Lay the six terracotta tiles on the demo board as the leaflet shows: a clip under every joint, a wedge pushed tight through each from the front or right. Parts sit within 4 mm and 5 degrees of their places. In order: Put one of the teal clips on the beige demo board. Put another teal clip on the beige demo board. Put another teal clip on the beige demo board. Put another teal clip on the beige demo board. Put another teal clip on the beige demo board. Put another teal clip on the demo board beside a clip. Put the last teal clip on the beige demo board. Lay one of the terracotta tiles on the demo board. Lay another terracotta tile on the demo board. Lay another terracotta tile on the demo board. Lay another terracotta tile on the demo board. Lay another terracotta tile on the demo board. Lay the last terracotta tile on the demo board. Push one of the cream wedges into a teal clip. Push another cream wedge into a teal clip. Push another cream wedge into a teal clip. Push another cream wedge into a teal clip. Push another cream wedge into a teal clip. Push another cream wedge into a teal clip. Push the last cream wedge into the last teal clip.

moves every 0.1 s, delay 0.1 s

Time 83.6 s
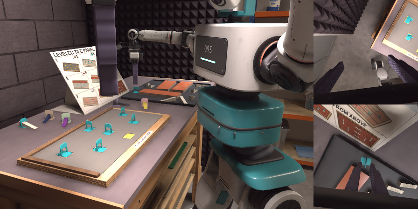C518 R469582597500600500497500600024e542520579 L478525353500600500476500597128e546477329

R500514500
R500511500
R500507500
hold
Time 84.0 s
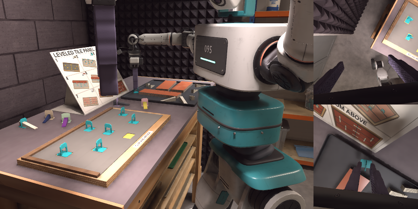C518 R469588597500600500497500600024e542519579 L478525353500600500476500597128e546477329

hold
R500500500500499501476
hold
R500500500500500500500
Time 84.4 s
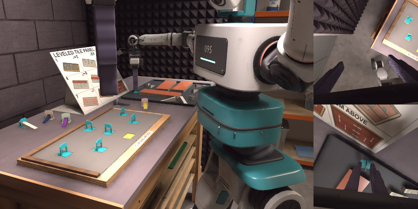C518 R469589597499600500496500600024e542519579 L478525353500600500476500597128e546477329

hold
hold
hold
R500499500
R500496500
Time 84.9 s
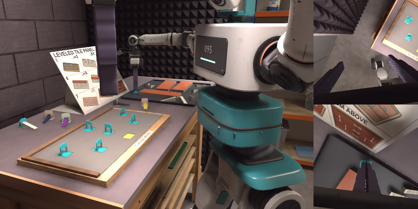C518 R469589597500600500496500600003e542519579 L478525353500600500476500597128e546477329

R500491500
R500483500
R500477500
R500474500
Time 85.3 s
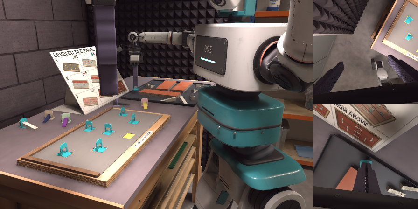C518 R469582597499600500496500600003e542519579 L478525353500600500476500597128e546477329

R500475500
R500481500
R500489500
R500495500
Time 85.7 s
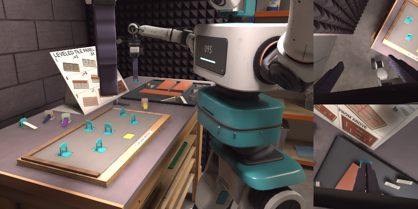C518 R469573597500600500496500600003e541519579 L478525353500600500476500597128e546477329

hold
hold
hold
R500500494500501500500
R499500486e500503501
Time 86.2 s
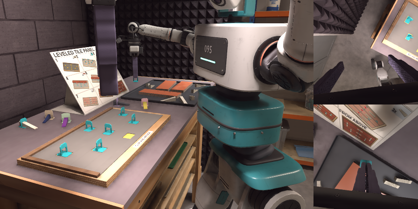C518 R469573597500600500496500600003e541519579 L478525353500600500476500597128e546477329

R498500474500502500500
R497500463500503500500
R497501452499503499500
R497500444499504500500
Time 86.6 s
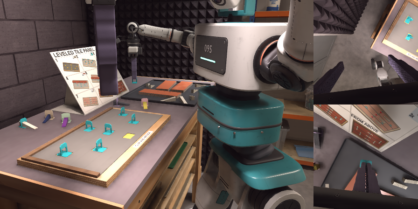C518 R468573584500600501500499600003e542519579 L478525353500600500476500597128e547477329

R498500440499504500500
R498500439499504500500
R498500440499505499500e482505499
R499500440499505499500
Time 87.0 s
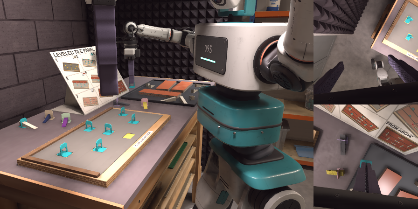C518 R467573557500600501506499600003e536520578 L478525353500600500476500597128e546477329

R500500439499504500500
R501500439499504500500
R501500440499505500500
R501500440499505500500
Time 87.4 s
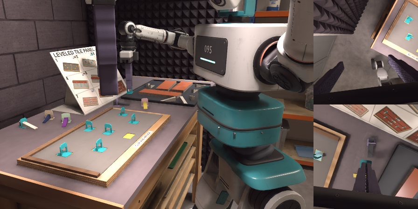C518 R467573530500600501513499599003e522522575 L478525353500600500476500597128e546477329

R502500440499504500500
R504500440499504499500e454502477
R504500440499505500500e454501472
R504500440499505500500e454500467
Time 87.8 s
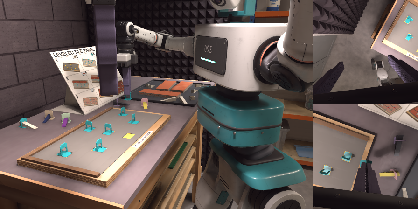C518 R468573503500600501520499598003e501523565 L478525353500600500476500597128e547476329

R505500440499504500500
R506499440499504500500
R507500440499505500500
R507500441499505500500
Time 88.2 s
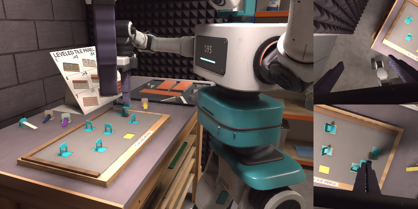C518 R470573476500600501527499596003e482523545 L478525353500600500476500597128e546477329

R508500441499504500500e473487449 Le501500500
R508501444499504500500e479483449
R507502453499504501500e485492455
R506504463499503500500e490498465 Le499502499
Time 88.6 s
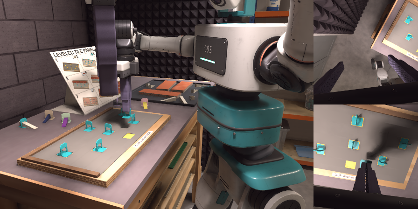C518 R473573454500600501532499595003e473519527 L478525353500600500476500597128e547477329

R504511476499502500500
R501517487
R500516495
R501511499
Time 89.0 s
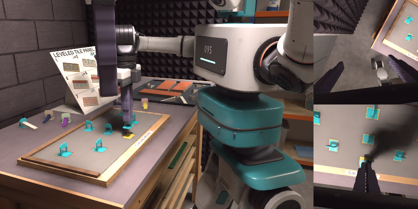C518 R475578442500600501536499593003e470521516 L478525353500600500476500597128e546477329

R500505500
hold
hold
hold
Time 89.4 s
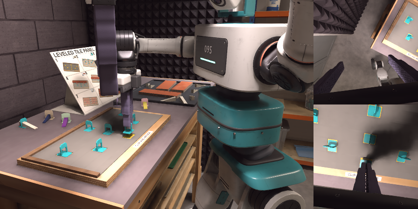C518 R475580441500600500536500593003e470522516 L478525353500600500476500597128e546477329

hold
R500502500
R500504500
R500507500
R500509500
R500508500
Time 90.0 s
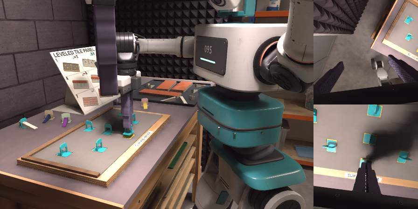C518 R475582442500600500535500593003e470523516 L478525353500600500476500597128e546477329

R500505500
hold
R500501500
hold
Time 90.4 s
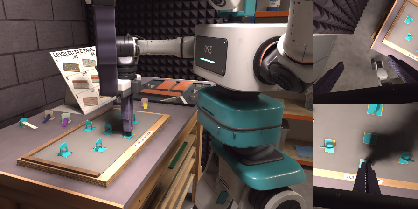C518 R475585441500600500535500593003e470524516 L478525353500600500476500597128e546477329

hold
R500500500500500500531
hold
hold
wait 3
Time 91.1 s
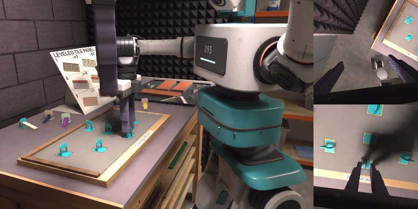C518 R475585441500600500535500593034e470524516 L478525353500600500476500597128e546477329

hold
hold
R500495500
R500490502500500500505
R499484507
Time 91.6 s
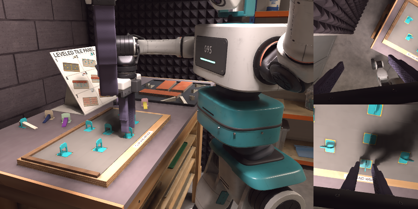C518 R475583442500600500535500593034e470523516 L478525353500600500476500597128e546477329

R497481513500501500535
R494486524
R493493536500500500540
R491498547500500500532
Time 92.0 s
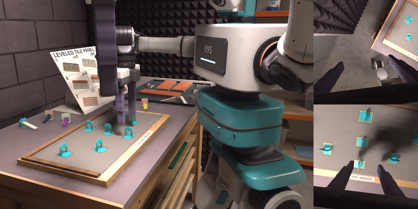C518 R473577452499600500536500593086e473520527 L478525353500600500476500597128e546477329

R491500553500501499518
R493500556
R495500557
R497500556501501500500
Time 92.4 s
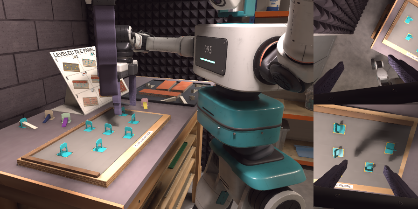C518 R470576474500600499537501593104e481522544 L478525353500600500476500597128e546477329

R498500555
R500500555501501500500
R502500555
R504500555501501500500
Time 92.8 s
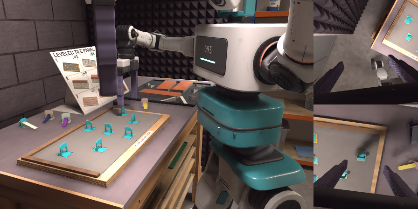C518 R470576502500600499538501592104e505522567 L478525353500600500476500597128e546477329

R506500555
R508500554
R509500554501501500500
R511500554
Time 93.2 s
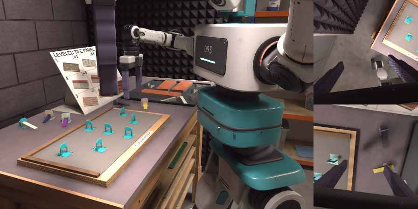C518 R473576526500600499539501592104e528521577 L478525353500600500476500597128e546477329

R513500554501501500500e547501508 Le499500500
R515500553
R517500553500501500500
R519500553
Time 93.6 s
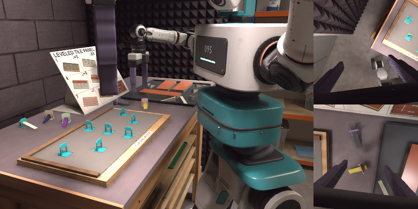C518 R480577550500600499541501591104e549521579 L478525353500600500476500597128e546477329

R521500552501501500500e536503497
R523500552
R524500550
R522502544501501499500
